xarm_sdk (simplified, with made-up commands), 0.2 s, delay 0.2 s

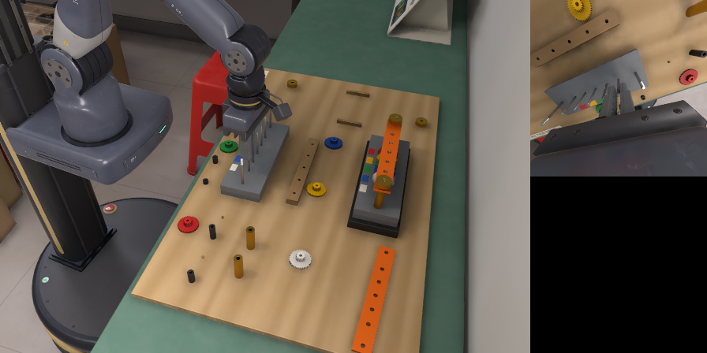R 455 -4 893, 0 0 -100, 0 -100 0, 9. Base. Camera 773 -647 1521, -29 66 -70, 92 40 0
arm.set_servo_cartesian([455.4, -4.3, 892.9, 179.7, 0.1, 0.0])
arm.set_gripper_position(67)
base.move(0.0, 0.0, 0.0)

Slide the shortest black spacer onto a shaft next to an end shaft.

arm.set_servo_cartesian([454.6, -4.6, 903.8, 179.7, 0.1, -0.3])
arm.set_gripper_position(167)
